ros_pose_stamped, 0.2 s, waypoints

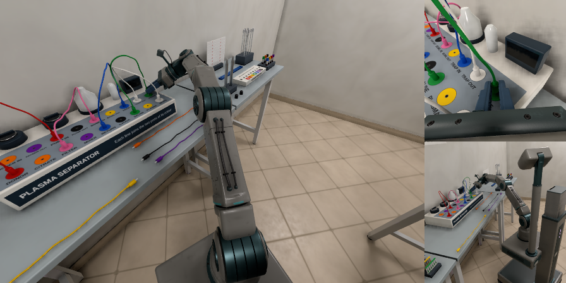R 754 20 111, 24 83 -50, 96 -28 0, 12. Base. Camera -5 110 451, 64 -35 -69, -49 -87 0
pose: {position: {x: 0.7539, y: 0.0204, z: 0.1108}, orientation: {x: -0.692, y: -0.521, z: -0.400, w: 0.302}}
gripper: {position: 0.0121}
base: {forward: 0.0000, left: 0.0000, turn_left: 0.000}

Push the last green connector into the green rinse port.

pose: {position: {x: 0.7545, y: 0.0213, z: 0.1014}, orientation: {x: -0.695, y: -0.521, z: -0.394, w: 0.300}}
gripper: {position: 0.0000}
